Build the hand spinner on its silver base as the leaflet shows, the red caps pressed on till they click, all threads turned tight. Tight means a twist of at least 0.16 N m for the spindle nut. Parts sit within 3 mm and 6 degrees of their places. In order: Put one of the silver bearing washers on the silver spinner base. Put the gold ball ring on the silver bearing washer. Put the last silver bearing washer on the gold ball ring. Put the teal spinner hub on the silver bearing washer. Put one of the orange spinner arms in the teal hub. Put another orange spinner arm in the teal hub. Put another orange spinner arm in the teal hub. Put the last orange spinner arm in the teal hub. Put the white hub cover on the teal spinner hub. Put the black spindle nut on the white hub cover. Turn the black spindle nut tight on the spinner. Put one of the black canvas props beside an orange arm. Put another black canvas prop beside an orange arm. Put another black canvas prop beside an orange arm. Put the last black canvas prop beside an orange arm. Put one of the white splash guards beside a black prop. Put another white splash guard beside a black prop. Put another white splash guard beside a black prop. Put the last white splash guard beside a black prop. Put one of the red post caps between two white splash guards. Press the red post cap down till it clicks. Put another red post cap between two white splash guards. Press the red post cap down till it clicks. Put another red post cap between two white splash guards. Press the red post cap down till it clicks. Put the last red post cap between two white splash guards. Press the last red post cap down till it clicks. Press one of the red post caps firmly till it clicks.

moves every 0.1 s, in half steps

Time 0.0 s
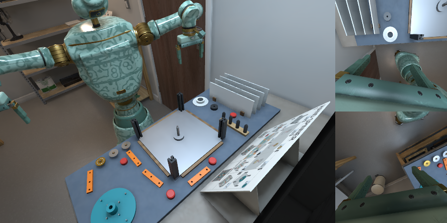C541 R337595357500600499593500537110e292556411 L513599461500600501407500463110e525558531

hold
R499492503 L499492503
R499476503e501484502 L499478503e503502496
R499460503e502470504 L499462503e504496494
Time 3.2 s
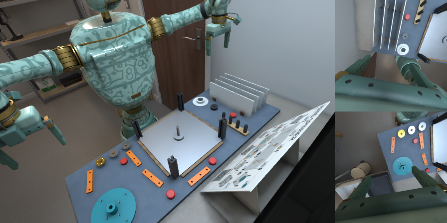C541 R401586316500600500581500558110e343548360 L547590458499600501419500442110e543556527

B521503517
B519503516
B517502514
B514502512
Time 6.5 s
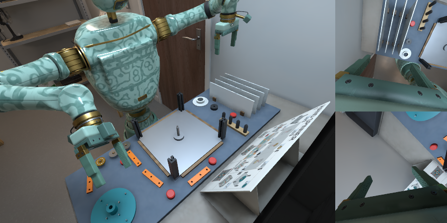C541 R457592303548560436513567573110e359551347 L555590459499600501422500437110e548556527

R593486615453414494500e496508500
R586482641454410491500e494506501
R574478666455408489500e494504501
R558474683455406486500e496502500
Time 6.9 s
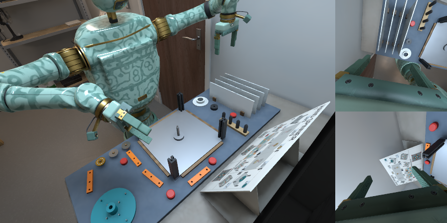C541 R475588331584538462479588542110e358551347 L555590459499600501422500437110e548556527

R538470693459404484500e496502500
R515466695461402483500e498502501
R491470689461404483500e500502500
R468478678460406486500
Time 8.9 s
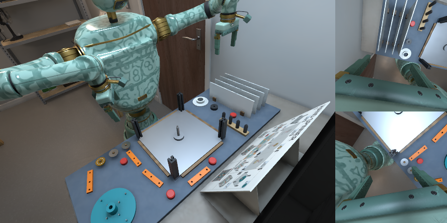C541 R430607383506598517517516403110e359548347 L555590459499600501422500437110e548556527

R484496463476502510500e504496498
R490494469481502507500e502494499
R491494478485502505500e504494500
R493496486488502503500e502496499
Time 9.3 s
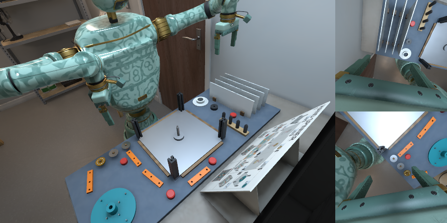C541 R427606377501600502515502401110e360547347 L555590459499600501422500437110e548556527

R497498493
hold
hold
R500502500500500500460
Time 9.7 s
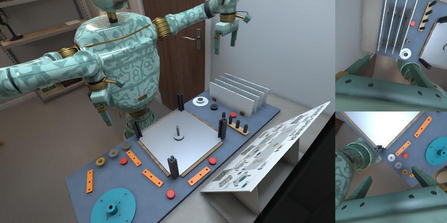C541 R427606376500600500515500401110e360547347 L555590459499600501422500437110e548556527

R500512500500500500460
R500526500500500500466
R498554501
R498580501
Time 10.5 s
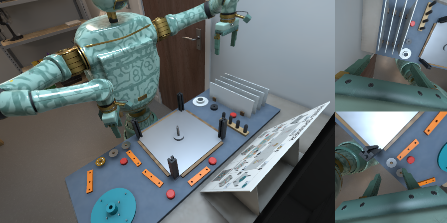C541 R427633375500600500515500401058e364561344 L555590459499600501422500437110e548556527

R500588500
R498574501
R498548501
R500524500
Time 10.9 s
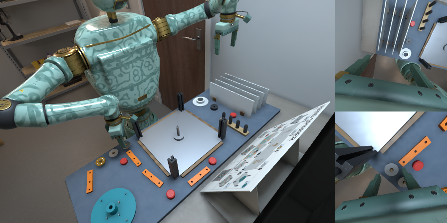C541 R427649375500600500515500401058e367569343 L555590459499600501422500437110e548556527

R500510500
R500504500
hold
hold
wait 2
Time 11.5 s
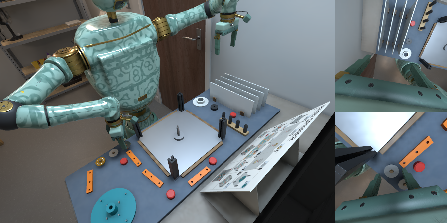C541 R427651375500600500515500401058e367570343 L555590459499600501422500437110e548556527

R500504500e504496498
R500510500499500498500
R500516500
R500520500
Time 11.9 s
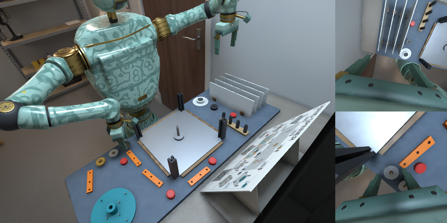C541 R427653375501600499515499401058e368570343 L555590459499600501422500437110e548556527

R500518500
R498512501
hold
hold
hold
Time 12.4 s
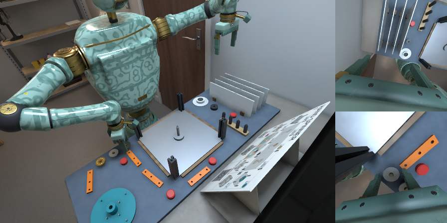C541 R427655375501600499515499401058e368572343 L555590459499600501422500437110e548556527

R500500500500500500460
R500500500500500500460
R500500500500498500460
R500498500500500500490
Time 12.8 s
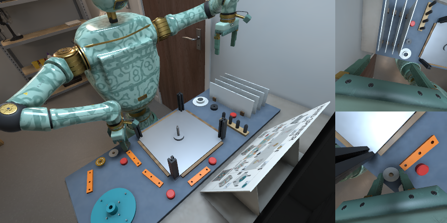C541 R427656375501600499515499401042e368572343 L555590459499600501422500437110e548556527

R500490500500500500490
R500476500500500500490
R498452501
R498422501
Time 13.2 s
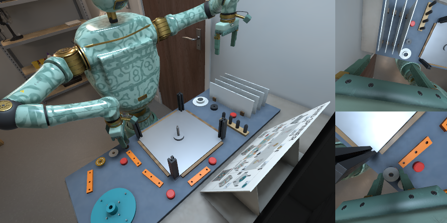C541 R427648375501600499515499401042e367569343 L555590459499600501422500437110e548556527

R501404502
R503400501
R520410504
R550422507e550452493
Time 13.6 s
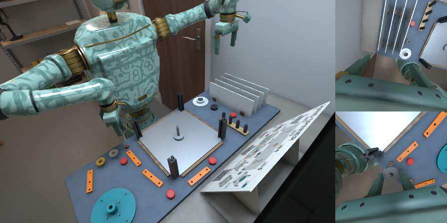C541 R430629376501600499515499401042e365560344 L555590459499600501422500437110e548556527

R582446509e593460490
R610474511
R624494513
R630498515499500498500
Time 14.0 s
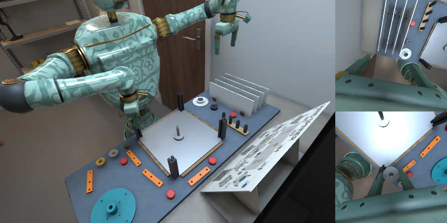C541 R453623378500600500515500401042e388554342 L556590459499600501422500437110e548556527

R630498515
R630500515
R624506513
R614516511
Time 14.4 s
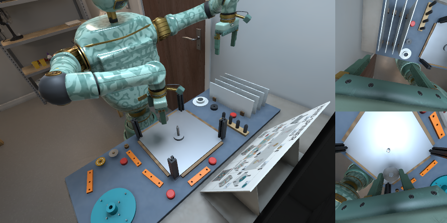C541 R479624381500600499515500401042e413555348 L556590459499600501422500437110e548556527

R589532510
R556552506
R525556501
R506540499
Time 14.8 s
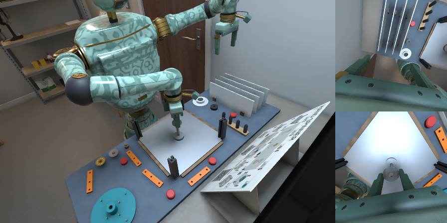C541 R490634383500600499515499401042e425562354 L556590459499600501422500437110e548556527

R501520497
hold
R500502500
hold
hold
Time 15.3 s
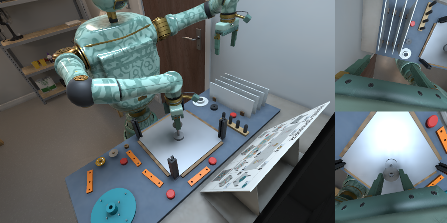C541 R490636383501600499515499401042e425563354 L555590459499600501422500437110e548556527

R498500501
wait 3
R497504499
R497510499
R499514498
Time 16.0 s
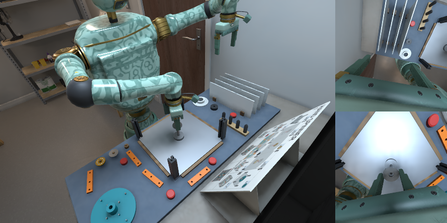C541 R490637382501600499515499401042e425564354 L555590459499600501422500437110e548556527

R500516500
R498514501
R498512501
R500512500
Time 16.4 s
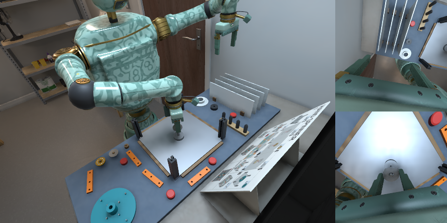C541 R490640382501600499515499401042e425566354 L556590459499600501422500437110e548556527

R501518502
R501526502
R498534501
R498536501
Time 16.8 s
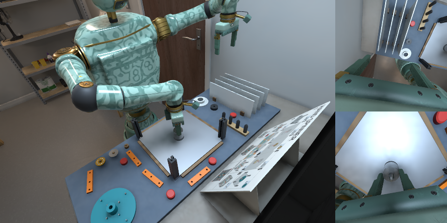C541 R490646382501600499515499401042e426569355 L555590459499600501422500437110e548556527

R500536500
R500530500
R498522501
hold
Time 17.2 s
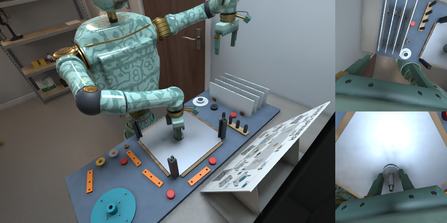C541 R490652382501600499515499401042e427574356 L556590459499600501422500437110e548556527

R498502501
hold
hold
R500500500500500500515
hold
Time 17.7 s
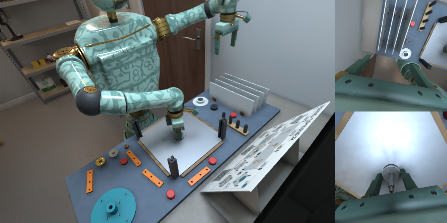C541 R490652382501600499515499401058e427574356 L555590459499600501422500437110e548556527

hold
hold
R492490497
R479474494500502500500
R453468485500504500500
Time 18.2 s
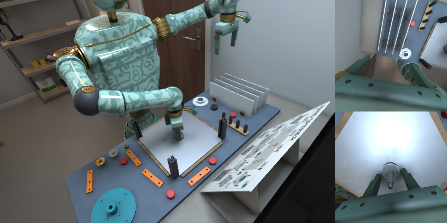C541 R488650382501600499514499401057e425572354 L556590459499600501422500437110e548556527

R419472475500506500500
R390482466500510500500
R378492464500510500500
R373498464501510502500
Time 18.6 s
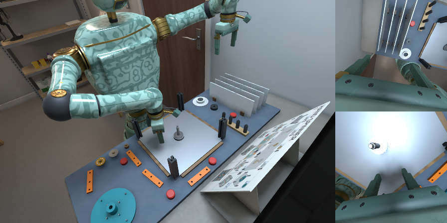C541 R468646375502600499509499400057e406568345 L555590459499600501422500437110e548556527

R373500464501512502500
R373500462501512502500
R373500462501510502500
R373500462501510502500
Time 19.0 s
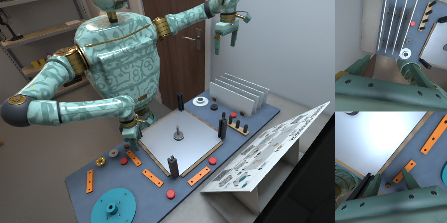C541 R442646367502600499501499400057e378566342 L555590459499600501422500437110e548556527

R373500462501510502500
R373500462498512501500
R373500464498512501500
R387504468501510502500
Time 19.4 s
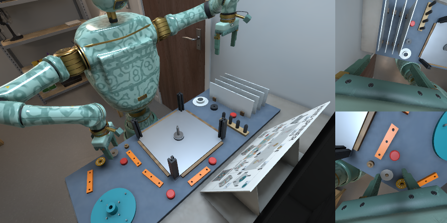C541 R415646359502600499493499400057e347566350 L555590459499600501422500437110e548556527

R409510473501506502500
R439516480499504503500
R469520491
R490518498
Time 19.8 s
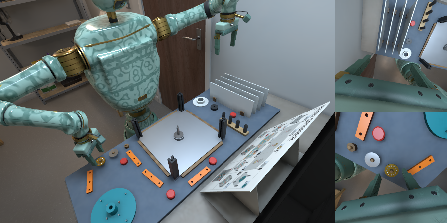C541 R402649354501600499489499401057e334567359 L555590459499600501422500437110e548556527

R499510498
hold
R500500500
hold
hold
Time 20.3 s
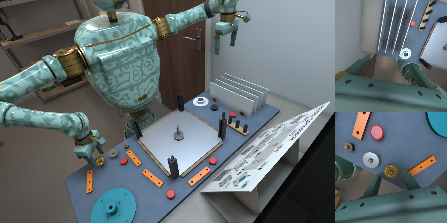C541 R401651354500600499489499401057e334568358 L555590459499600501422500437110e548556527

R500504500
R500510500
R499518503
R499522503
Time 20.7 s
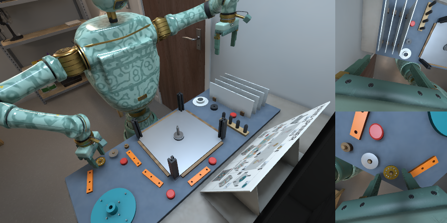C541 R401653355500600499489499401057e335568358 L555590459499600501422500437110e548556527

R500518500
R500510500
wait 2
R498500501
hold
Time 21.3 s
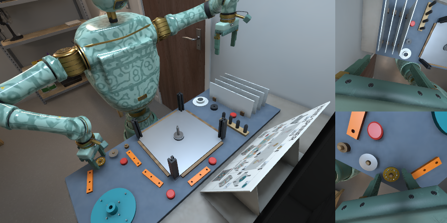C541 R401655354500600499489499401057e336569357 L555590459499600501422500437110e548556527

hold
hold
R500498500500502500460
R500498500500502500460
R500500500500500500460
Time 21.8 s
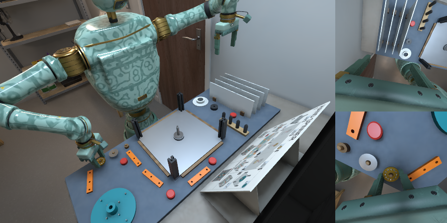C541 R401655354500600499488499401041e336569357 L555590459499600501422500437110e548556527

R500500500500500500490
R501490502500500500490
R503474501500500500490
R521450506499498498500
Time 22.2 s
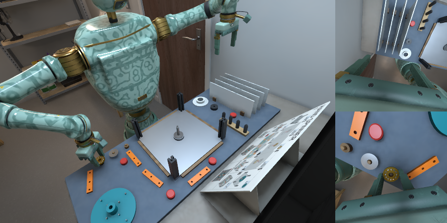C541 R402652355500600499488499401041e336568357 L555590459499600501422500437110e548556527

R550422516499496498500
R581412525500492500500
R607420533501490502500e602464440
R620446537501490502500e630468437
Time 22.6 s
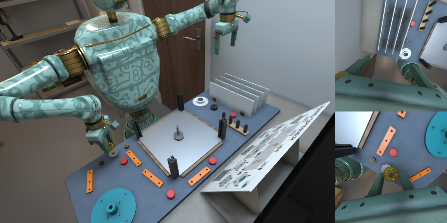C541 R421635360501600498494498400041e348563350 L555590459499600501422500437110e548556527

R624472540502490499500e640478450
R624492540502490499500
R626498539501488497500
R627502538501488497500
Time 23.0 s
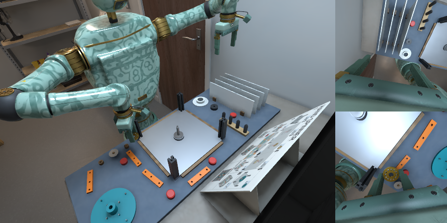C541 R447633369500600499502499400041e378560342 L555590459499600501422500437110e548556527

R627500538499490498500
R626500539499490498500
R626500539499490498500
R622502536501490497500
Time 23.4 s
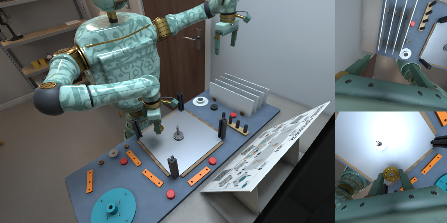C541 R473633377500600499510499400041e407561345 L555590459499600501422500437110e548556527

R615500535501490497500
R591502527499492498500
R557504517499494498500
R528508507
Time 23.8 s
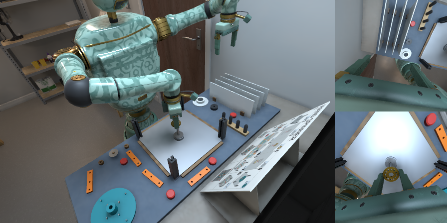C541 R489634383500600499515499401041e424563353 L556590459499600501422500437110e548556527

R509512500
R501510497
R499506498
hold
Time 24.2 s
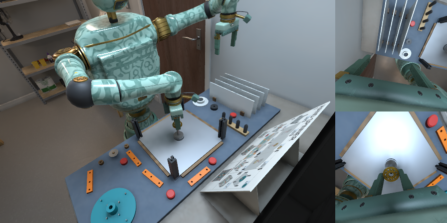C541 R490636382501600499515499401041e425564354 L556590459499600501422500437110e548556527

hold
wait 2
R500504500
R500510500
R498514501
